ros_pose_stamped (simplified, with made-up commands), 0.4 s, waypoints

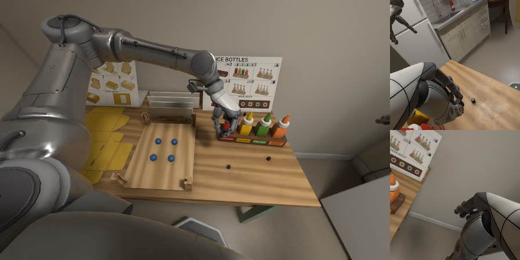R 538 -439 247, 0 0 -100, 100 0 0, 104, tips 9 -10 133, 25 112 135, 6 113 135, -11 113 131. L 458 35 167, -21 3 -98, 13 99 0, 3, tips 17 -39 133, 26 -63 136, 6 -54 134, -11 -47 60. Base. Camera 129 24 533, 62 22 -75, 33 -94 0
right_pose: {position: {x: 0.5384, y: -0.4394, z: 0.2470}, orientation: {x: -0.707, y: -0.707, z: 0.001, w: 0.000}}
right_gripper: {position: 0.1037}
right_thumb: {thumb_x: 0.0088, thumb_y: -0.0100, thumb_z: 0.1331}
right_index: {index_x: 0.0249, index_y: 0.1122, index_z: 0.1349}
right_middle: {middle_x: 0.0065, middle_y: 0.1127, middle_z: 0.1353}
right_ring: {ring_x: -0.0114, ring_y: 0.1131, ring_z: 0.1313}
left_pose: {position: {x: 0.4576, y: 0.0349, z: 0.1668}, orientation: {x: -0.067, y: -0.992, z: -0.007, w: 0.104}}
left_gripper: {position: 0.0029}
left_thumb: {thumb_x: 0.0168, thumb_y: -0.0395, thumb_z: 0.1334}
left_index: {index_x: 0.0259, index_y: -0.0634, index_z: 0.1356}
left_middle: {middle_x: 0.0063, middle_y: -0.0538, middle_z: 0.1343}
left_ring: {ring_x: -0.0107, ring_y: -0.0468, ring_z: 0.0603}
base: {forward: 0.0000, left: 0.0000, turn_left: 0.000}

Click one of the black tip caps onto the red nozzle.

right_pose: {position: {x: 0.5383, y: -0.4393, z: 0.2471}, orientation: {x: -0.707, y: -0.707, z: 0.001, w: 0.001}}
right_middle: {middle_x: 0.0065, middle_y: 0.1127, middle_z: 0.1354}
left_pose: {position: {x: 0.5286, y: 0.0227, z: 0.1886}, orientation: {x: 0.089, y: -0.991, z: 0.010, w: 0.102}}
left_gripper: {position: 0.0000}
left_thumb: {thumb_x: 0.0158, thumb_y: -0.0514, thumb_z: 0.1294}
left_index: {index_x: 0.0237, index_y: -0.0529, index_z: 0.1318}
left_middle: {middle_x: 0.0063, middle_y: -0.0528, middle_z: 0.1338}
left_ring: {ring_x: -0.0106, ring_y: -0.0468, ring_z: 0.0603}
base: {forward: 0.0001, left: 0.0000, turn_left: 0.000}
